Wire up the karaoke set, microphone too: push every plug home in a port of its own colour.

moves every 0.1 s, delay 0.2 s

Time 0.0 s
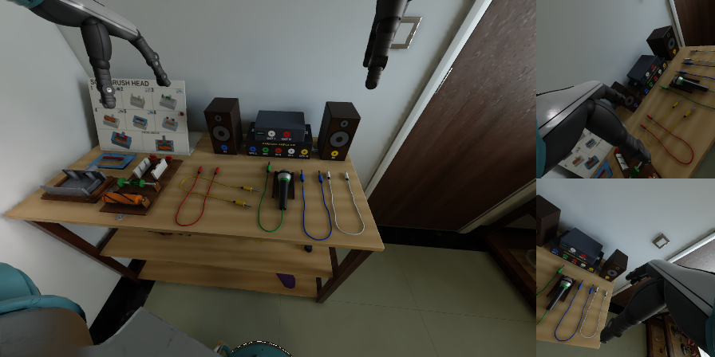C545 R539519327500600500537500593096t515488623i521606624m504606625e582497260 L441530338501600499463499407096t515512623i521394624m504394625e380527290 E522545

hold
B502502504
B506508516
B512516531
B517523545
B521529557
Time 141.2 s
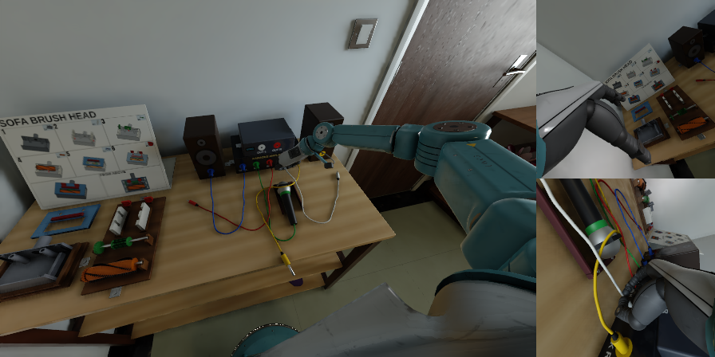C547 R516626382489590543403500474000t518536607i519553608m506544574e587555321 L380530269501600500539500408096t515512623i521394624m504394625e370534201 E477547

R499499507i501495498m500500497
R499497509t500505498i501495497
R498497510t500506498i501494497m500500498
R498497511t499506497i501494496
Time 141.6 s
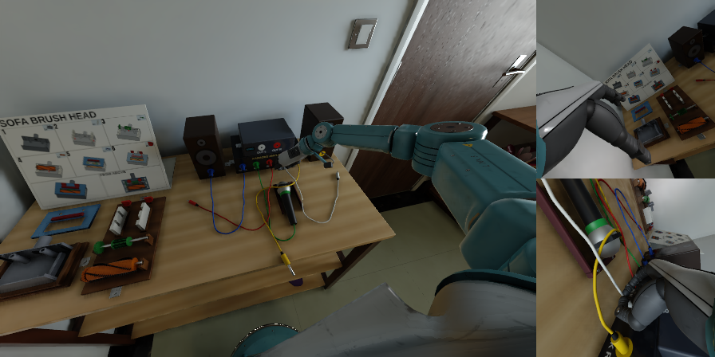C547 R516627383489590542404500474000t518536606i519553608m507544571e586556321 L380530270501600500539500408096t515512623i521394624m504394625e370534202 E477547

R498497512
R498497511t499508497i501492496m500500499
R499497510
Rt500509496i502491495m500500498
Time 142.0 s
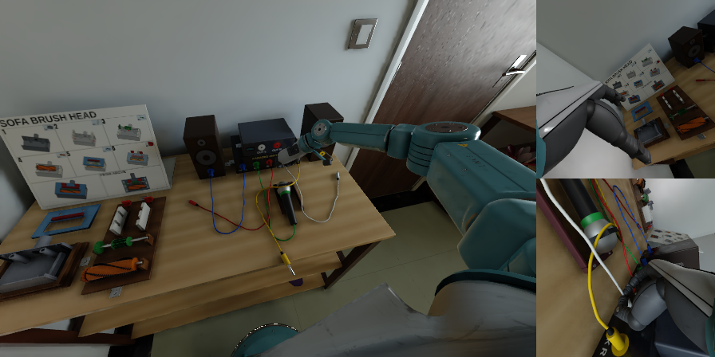C547 R515626385489590542404500473000t519536606i519553608m507544569e583556322 L380530270501600500539500408096t515512623i521394624m504394625e370534202 E477547

hold
hold
R501498505t499510495i502490494m500500499
R502500500
R502500499t499507497i501494496m500500501
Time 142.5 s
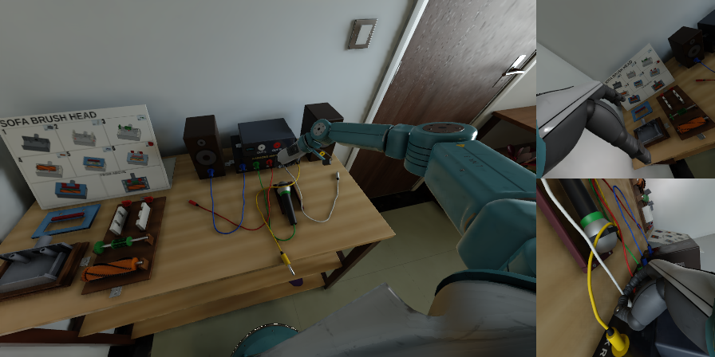C547 R515626385489590541404500473000t520536605i519553608m507544567e583557322 L380530270501600500539500408096t515512623i521394624m504394625e370534202 E477547

Rt499501500i500502499m500500505
Rt499496501i499507500m500500506
Ri499508500m500500502
Rt499495501i499507500m499500504
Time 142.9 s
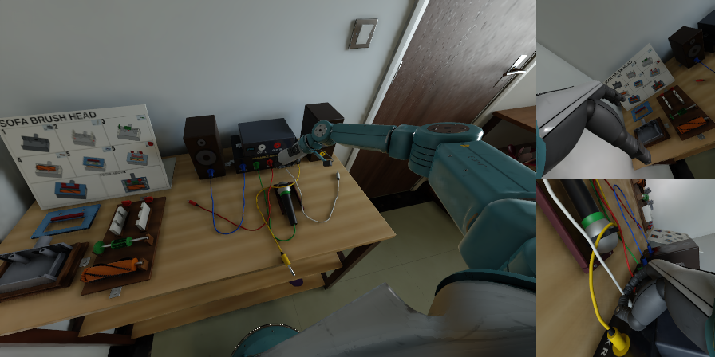C547 R516626384489590543403500474000t519537605i519554608m507544568e585556321 L380530270501600500539500408096t515512623i521394624m504394625e370534201 E477547

Rt499498501i499503500
Rm500500502
Ri500499500m500500501
R500496499
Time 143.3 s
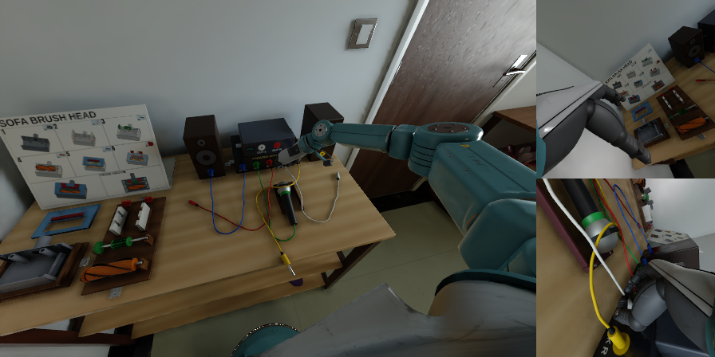C547 R516626385489590543403500474006t518532606i518562608m506543574e585556321 L380530269501600500539500408096t515512623i521394624m504394625e370534201 E477547

R501491497
R502483493e510486498
R503476488e516481496
R504472483e520480493
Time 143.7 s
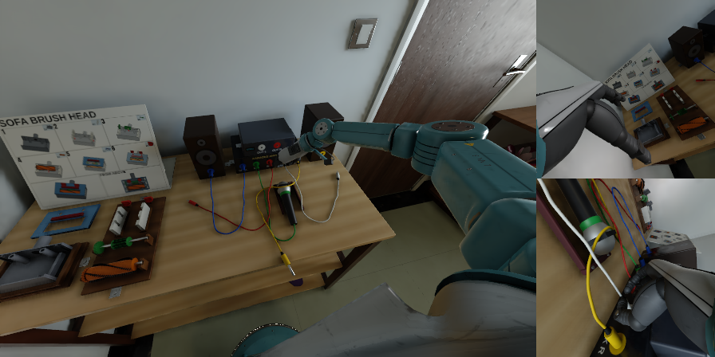C547 R516623384489590543403500474005t517532607i518562608m506543574e586555321 L380530269501600500539500408096t515512623i521394624m504394625e370534201 E477547

R505473479e521482491
R505478482e518486491
R503487487e511493494
R501494493e505496497
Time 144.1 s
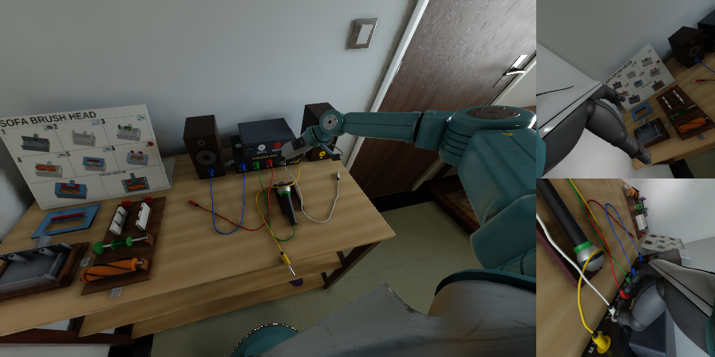C547 R518612376489590543403500474005t517532607i518562608m506543574e594547318 L380530270501600500539500408096t515512623i521394624m504394625e370534201 E477547

hold
hold
hold
B500500501
B500500511
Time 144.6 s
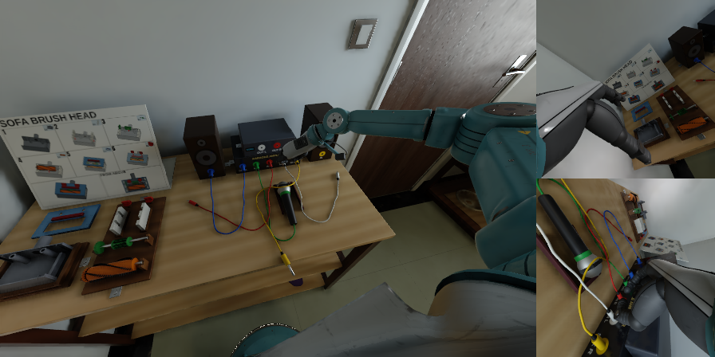C547 R519610374489590543403500474005t517532607i518562608m506543574e597545317 L380530270501600500539500408096t515512623i521394624m504394625e370534201 E477547

B500500528
B500500544
B500500550
B500500546
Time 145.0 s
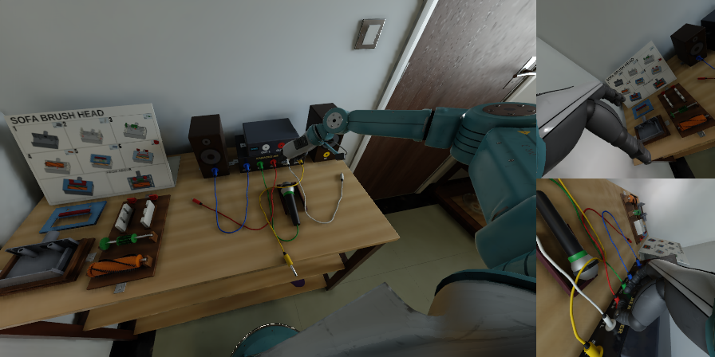C547 R518610374489590542403500474005t517532607i518562608m506543574e596545316 L380530270501600500539500408096t515512623i521394624m504394625e370534201 E477547

B500500533
B500500515
hold
hold
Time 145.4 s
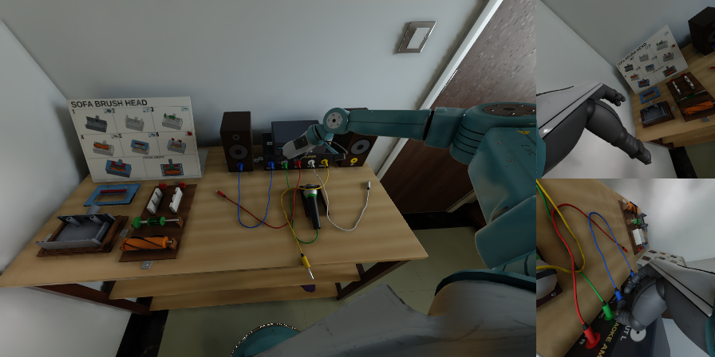C547 R519610374489590543403500474005t517532607i518562608m506543574e597545317 L380530270501600500539500408096t515512623i521394624m504394625e370534201 E477547

hold
hold
R500501497500503498500t500497499i499503500
R500502494499508497500t500496500i499504500
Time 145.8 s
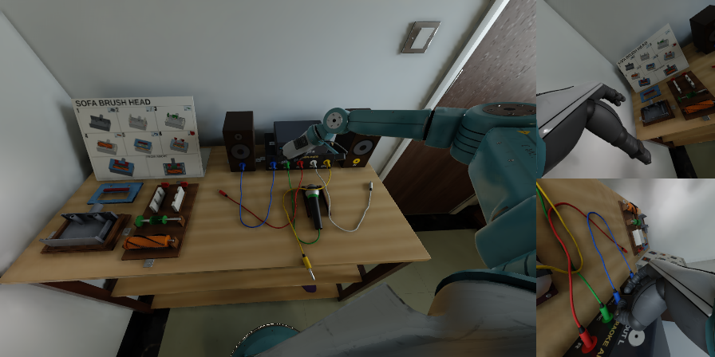C547 R518610374489590543403500474005t517532607i518562608m506543574e597545317 L380530270501600500539500408096t515512623i521394624m504394625e370534201 E477547

R499501489498514495500t500496500
R499502485497519493500i500502500
R498502483497522491500e497490502
R499502482496525491500e494497504
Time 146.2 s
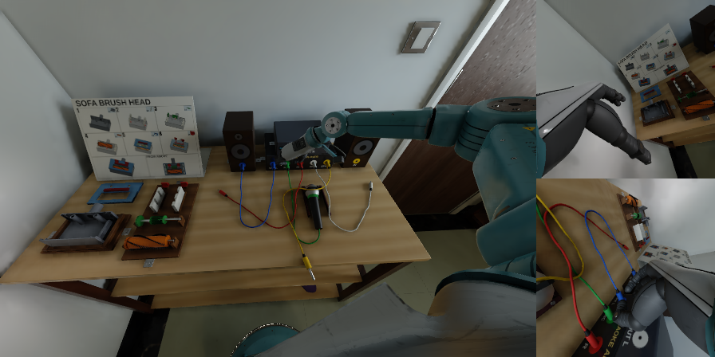C547 R519611371498591542401505485010t517529607i517565608m506543575e597542317 L380530270501600500539500408096t515512623i521394624m504394625e370534201 E477547

R500502482495527492500
R500502483495528492500
R499502482494528492500
R500502481493528493500
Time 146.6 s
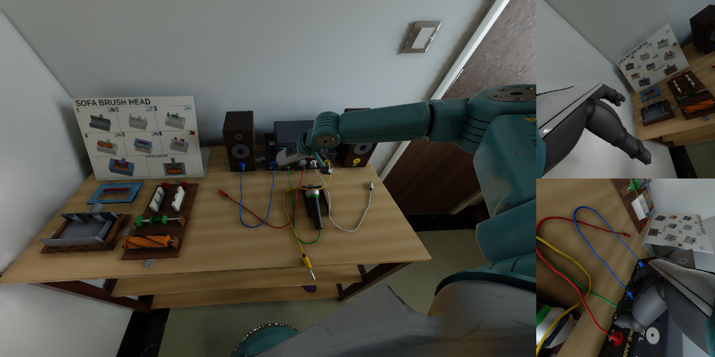C547 R520611363523592533403517519012t517528607i518566608m506543575e595539318 L380530269501600500539500408096t515512623i521394624m504394625e370534201 E477547

R501503481493529494500
R502504481493529494500
R502504480493528496500e482498507
R502503480494528497500
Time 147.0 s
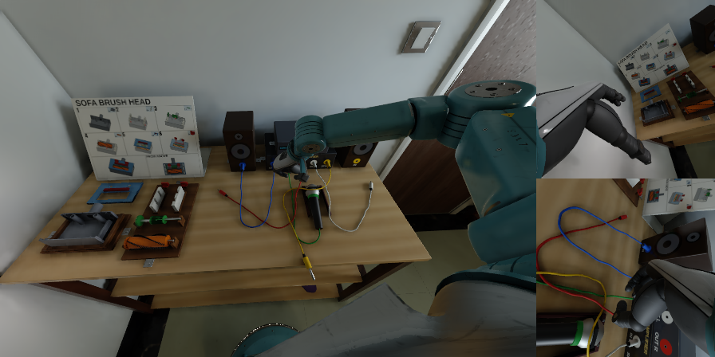C547 R520612354542590511421530554012t517528607i518566608m506543575e587539322 L380530269501600500539500408096t515512623i521394624m504394625e370534202 E477547

R502503479494529498500
R503504478495529498500
R504504478496528499500
R504503478497528499500
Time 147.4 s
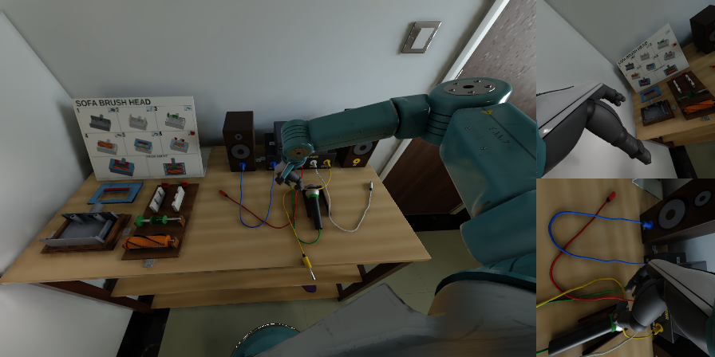C547 R521614344545588483452540578012t517528607i518566608m506543575e581539324 L380530270501600500539500408096t515512623i521394624m504394625e370534201 E477547

R505503477499529499500e497501501
R504503476500528499500
R504503475502528499500
R505502474503528498500e497501501
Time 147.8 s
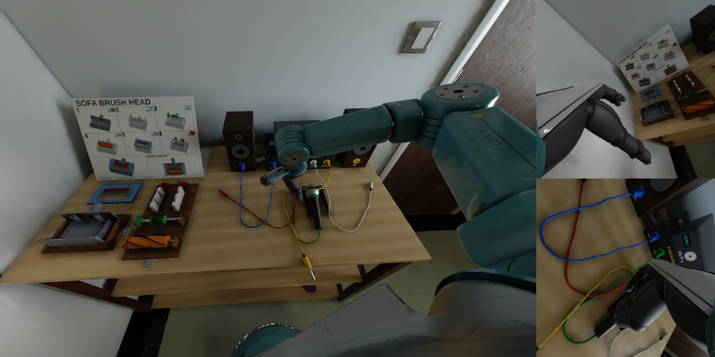C547 R523615334534586462488544589012t517528607i518566608m506543575e579541325 L380530270501600500539500408096t515512623i521394624m504394625e370534201 E477547

R505501473504527497500e494498502
R504501473505527496500e491501503
R504501473506526494500e487504504
R504501473506526492500
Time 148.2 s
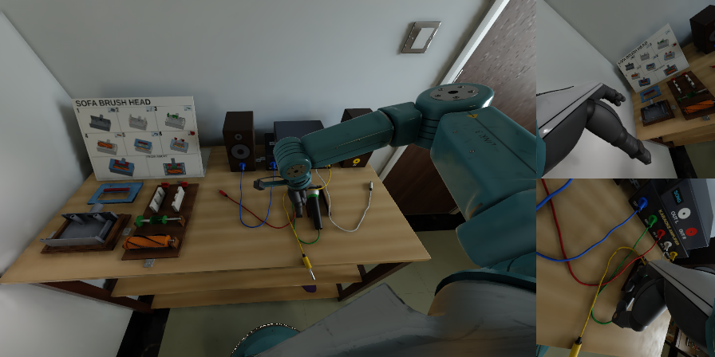C547 R524616322519587455526539588012t517528607i518566608m506543575e578541325 L380530270501600500539500408096t515512623i521394624m504394625e370534201 E477547

R503501472506525490500e478504505
R503502472505525489500e472498505
R503503472504525488500e469494505
R503505473504524487500e468496504
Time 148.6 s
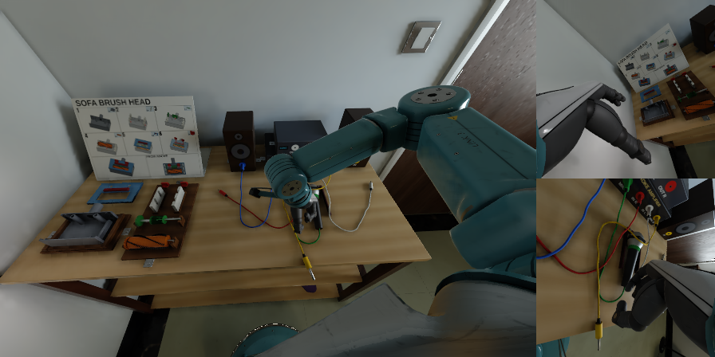C547 R526617310512590457561527574012t517528607i518566608m506543575e571543327 L380530270501600500539500408096t515512623i521394624m504394625e370534201 E477547

R502507475502522486500e469500502
R501508477500519487500e462485500
R501506482499514490500e461470498
R501503490500510494500e467469495
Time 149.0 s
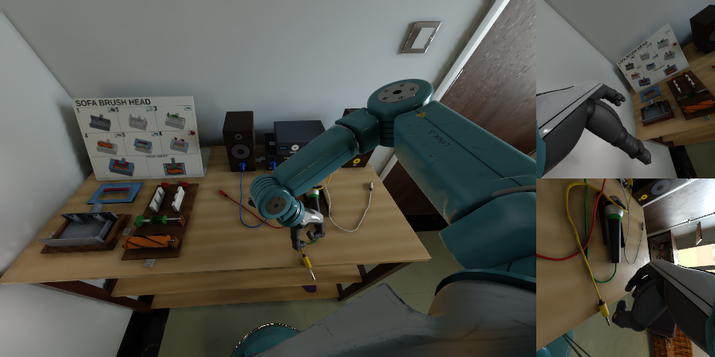C547 R527619299514590458587509549012t517528607i518566608m506543575e558542329 L380530270501600500539500408096t515512623i521394624m504394625e370534201 E477547

R501502496e482482496
R501501500500502499500e493493498
Re500499500
hold
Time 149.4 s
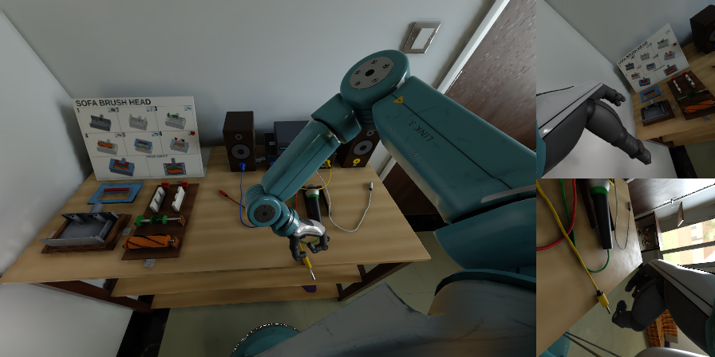C547 R528621293517588455594500535012t517528607i518566608m506543575e544531327 L380530270501600500539500408096t515512623i521394624m504394625e370534201 E477547

R499501500
R498507499500501501500
R498515499500503501500
R498523499500505500500e492513500
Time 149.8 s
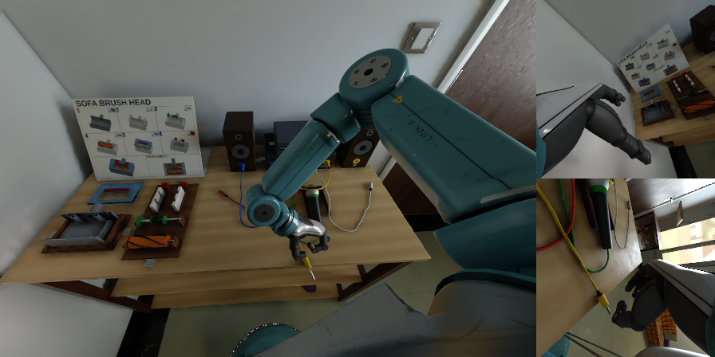C547 R528621294517588455594500534012t517528607i518566608m506543575e544531327 L380530270501600500539500408096t515512623i521394624m504394625e370534201 E477547

R497527499500505500500e488514499
R498522499
R499514500
R500507500
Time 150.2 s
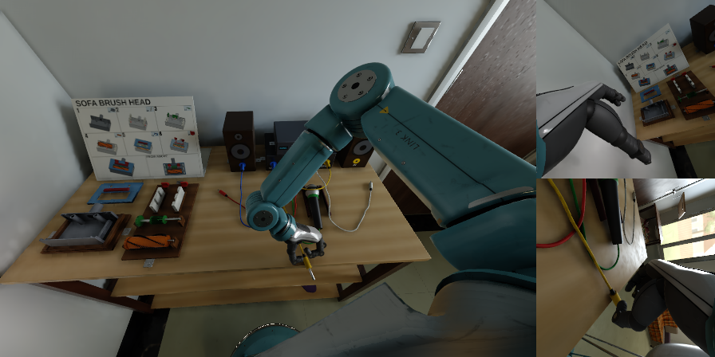C547 R527630293514588454596500529012t517528607i518566608m506543575e541537327 L380530270501600500539500408096t515512623i521394624m504394625e370534201 E477547

R500503500
hold
Rt500502500i500498500
Rt500505500i500495500
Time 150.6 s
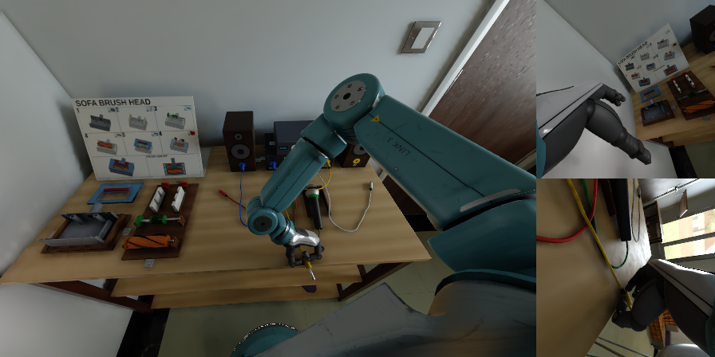C547 R526634293513588454596500528012t517528607i518566608m506543575e540540327 L380530270501600500539500408096t515512623i521394624m504394625e370534201 E477547

hold
Ri500495500
Ri501495500
Rt500501500i501495500
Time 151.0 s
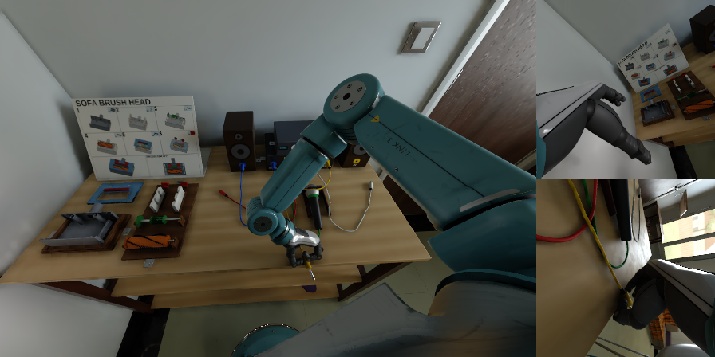C547 R526634293513588454596500528005t517532607i518562608m506543575e540540327 L380530270501600500539500408096t515512623i521394624m504394625e370534201 E477547

Rt500499499i500498499
Rt501504497i501495497m500500498
Rt501509495i501492494m500500497
Rt502510495i502491494m500500497
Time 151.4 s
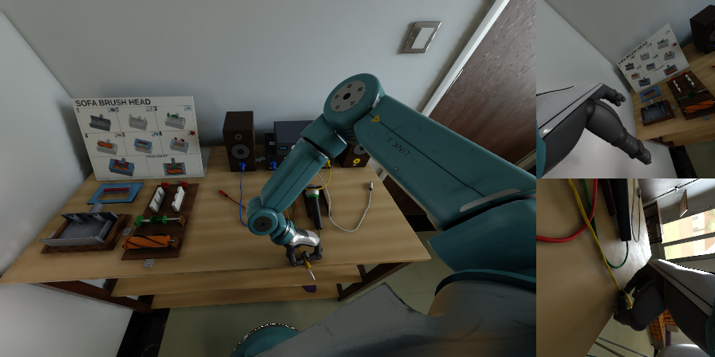C547 R526634293513588454596500528004t517532607i518559608m506543574e540539327 L380530270501600500539500408096t515512623i521394624m504394625e370534201 E477547

Rt501511495i502489494m500500497
Rm500500497
Rm500500497
Rt500508496i502491496m500500497
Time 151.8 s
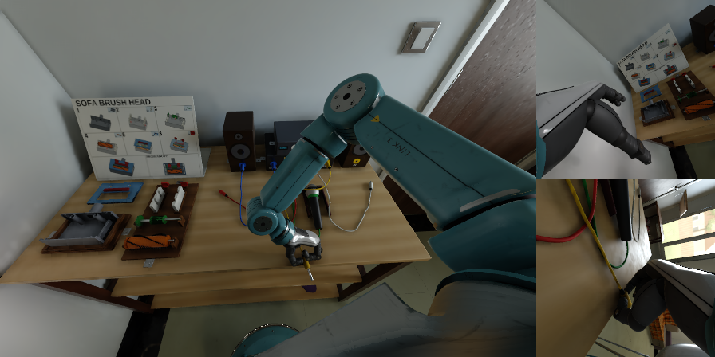C547 R526634293513588454596500528003t518533606i518559608m506543571e540540327 L380530270501600500539500408096t515512623i521394624m504394625e370534201 E477547

Rt500505498i501494498m500500497
Rm500500497
R500497500i501494497m500500497
R500493500500499501500m500500497
R503486503500496501500
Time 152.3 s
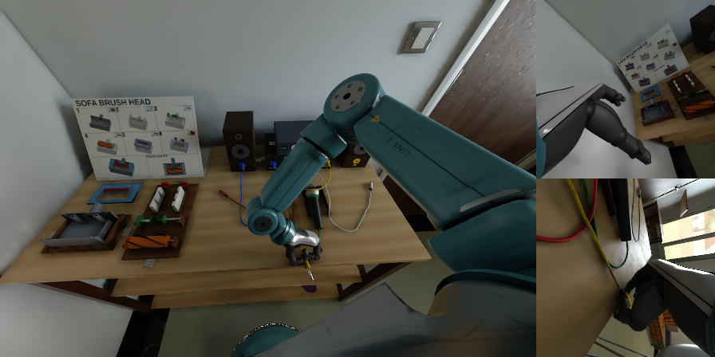C547 R526634293513588454596500528003t518533607i518558609m506543566e540539327 L380530270501600500539500408096t515512623i521394624m504394625e370534201 E477547

R507479508500493500500m500501498
R513473515500488499500
R520469522500482500500e522473500
R525469528500477500500m500501500e535482501
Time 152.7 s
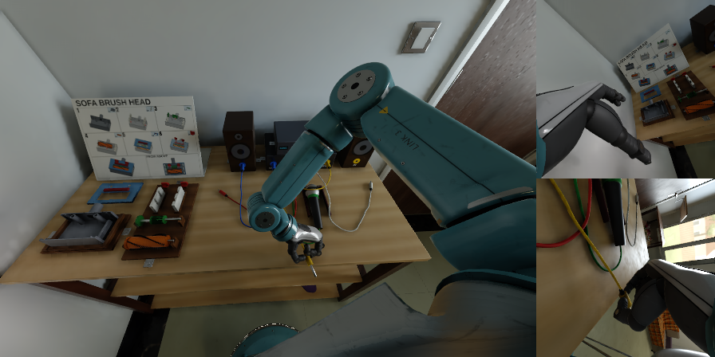C547 R528628294515588455594501533003t518533607i518558609m506544563e542535327 L380530270501600500539500408096t515512623i521394624m504394625e370534201 E477547

R527473532501474500500t500507497i501493496e540488500
R528480533501473500500t500508496i501491495e536486497
R527486533501472500500t501509495i502490494e536488495
R525491532501472500500t501510495i502489494e539495494
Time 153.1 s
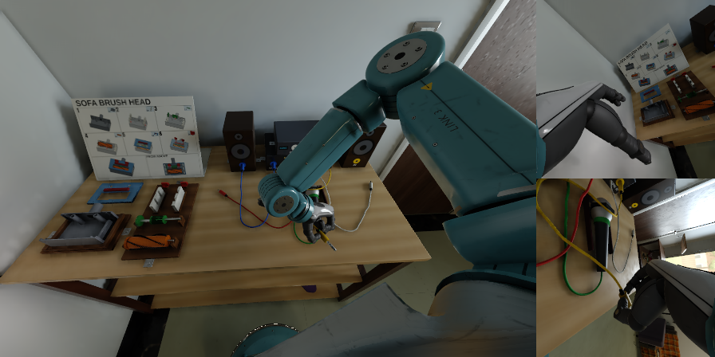C547 R538615306528588462579501561004t518533607i518558609m506545563e555526327 L380530270501600500539500408096t515512623i521394624m504394625e370534201 E477547

R524495532501472500500t501511494i503488493e544502492
R523498531500471500500e553508489
R522499530500471500500e558515483
R521500530501472500500i498489493e563521476
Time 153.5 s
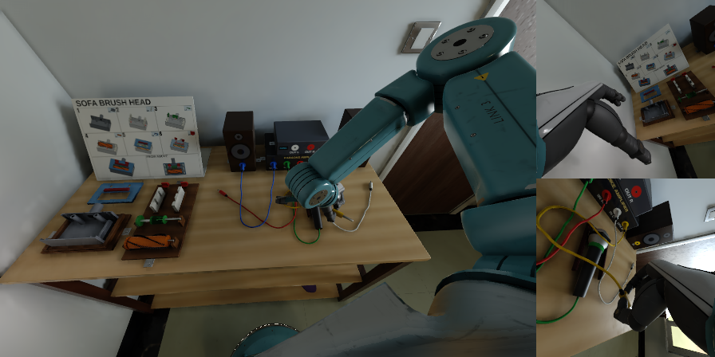C547 R550611321540589478547501588004t518533607i519558609m506545563e573523325 L380530270501600500539500408096t515512623i521394624m504394625e370534201 E477547

R520500529501472501500e564523467
R520501527501471501500e562527458
R518501526501471501500e557529451
R517501525501471501500e550528446
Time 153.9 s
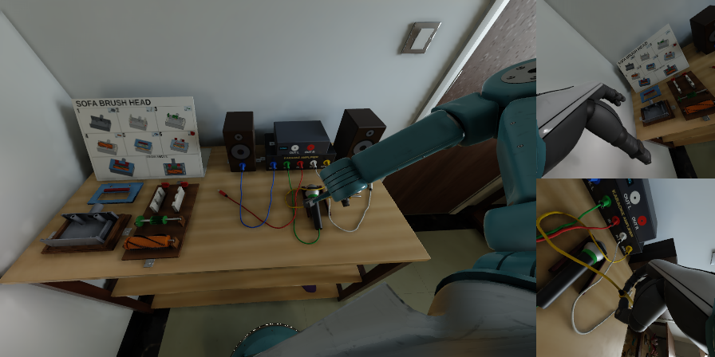C547 R559611335545589496508501600003t517534606i519558609m506545563e599531315 L380530270501600500539500408096t515512623i521394624m504394625e370534201 E477547

R518500524500472501500e539524446
R518500523500472501500e532519450
R518501522500471501500e523512456
R518501520500471500500e517505465
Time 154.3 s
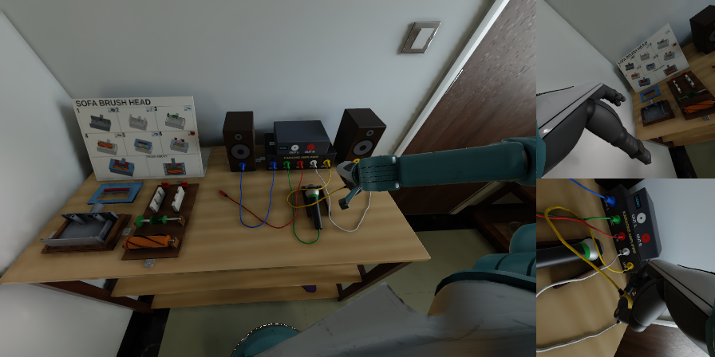C547 R567611346542589515466501594003t518534606i518558609m506545563e620542293 L380530270501600500539500408096t515512623i521394624m504394625e370534201 E477547

R518501518500471501500
R517502516500473501500
R517502515501474501500
R516503512501476500500e501491499 Le499500500
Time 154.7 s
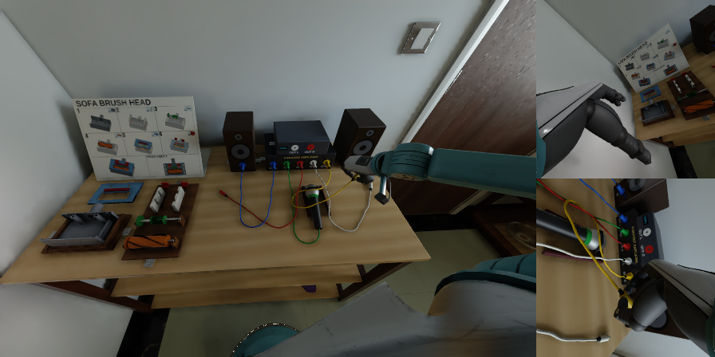C547 R574611355532590530430501572003t518534606i518558609m506545563e627545278 L380530270501600500539500408096t515512623i521394624m504394625e370534201 E477547

R514504511501479500500e499490505 Le499500500
R512505509500481500500
R513508508500481500500
R514511508500480500500
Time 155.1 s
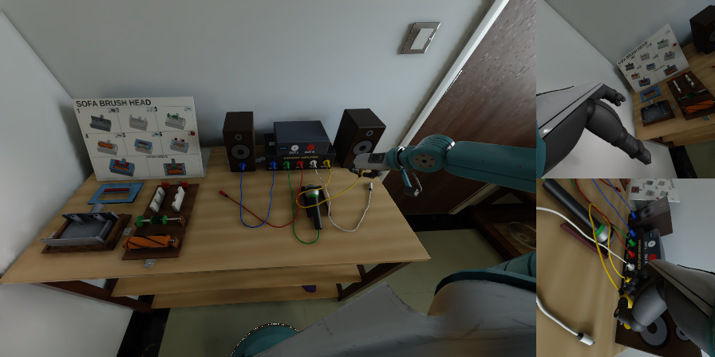C547 R580613361519590539410500544003t518534606i518558609m506545563e628542277 L380530270501600500539500408096t515512623i521394624m504394625e370535201 E477547

R514513508500480500500
R515517510500479500500
R516520513499479500500
R513518517500483501500
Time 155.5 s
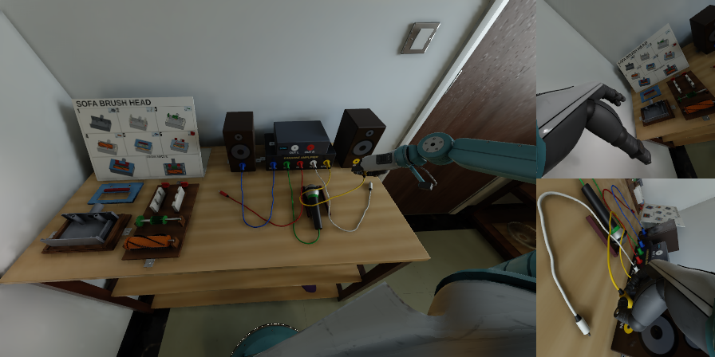C547 R586617365508590543402500518003t518534606i518558609m506545563e626543281 L380530270501600500539500408096t515512623i521394624m504394625e370535201 E477547

R508514520501488500500
R503510517501494499500
R500505512e491508514
R500502507500500500500
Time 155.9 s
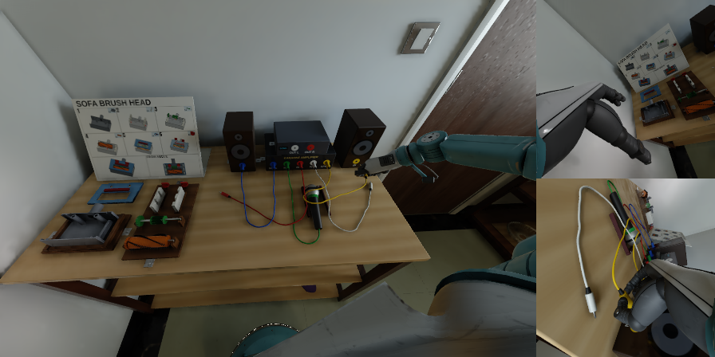C547 R591625371496590543400499492003t518534606i518558609m506545563e619545295 L380530270501600500539500408096t515512623i521394624m504394625e370534201 E477547

hold
hold
hold
hold
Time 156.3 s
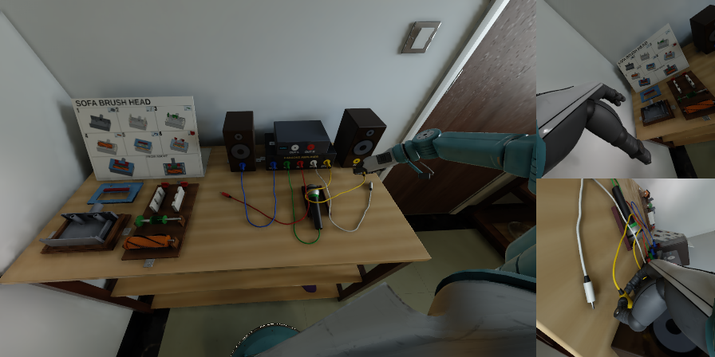C547 R591626375496590543400500491003t518534606i518558609m506545563e616546298 L380530270501600500539500408096t515512623i521394624m504394625e370534202 E477547

hold
R501503504496498500500
R502506507493497500500
R501506506
R501502502498500499500
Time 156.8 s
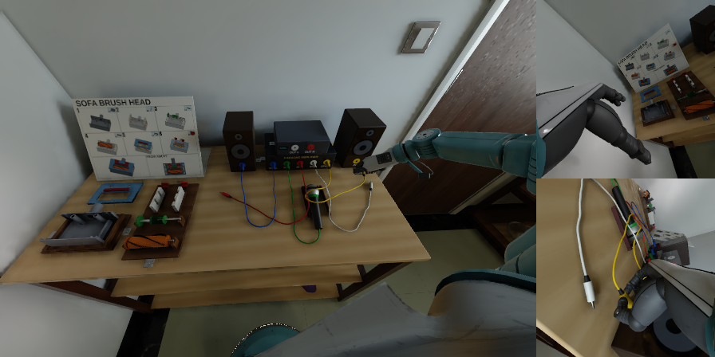C547 R591626375495591541401499490003t518534606i518558609m506545563e615547300 L380530270501600500539500408096t515512623i521394624m504394625e370534202 E477547

hold
R500499500500500500500
Rt501510495i503488492
hold
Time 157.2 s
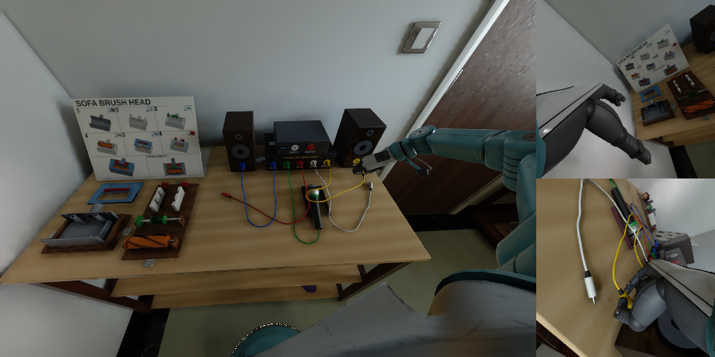C547 R592628377495593537401500488003t518534606i518558609m506545563e611548304 L380530270501600500539500408096t515512623i521394624m504394625e370534202 E477547

hold
hold
hold
hold
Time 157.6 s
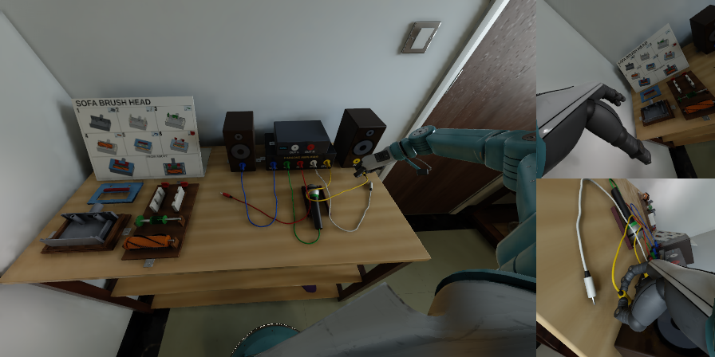C547 R592628377495593537401499488002t518534606i526556608m506545563e611548304 L380530270501600500539500408096t515512623i521394624m504394625e370534202 E477547

R501499501502505500500e507501492
R501498502504510500500
R501497502505511501500
R501496503506511501500t503509496i494489492
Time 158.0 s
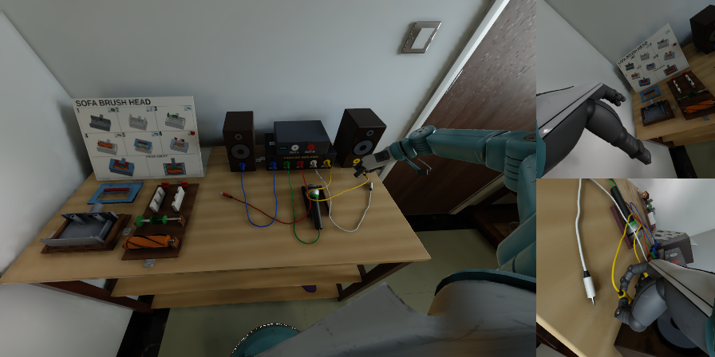C547 R592628377496592538400500491001t517534606i526556608m506545563e613549303 L380530270501600500539500408096t515512623i521394624m504394625e370534202 E477547

R501497503505512500500
R501497502505511500500
R501498504503507501500t504510496i494489492
R500499505
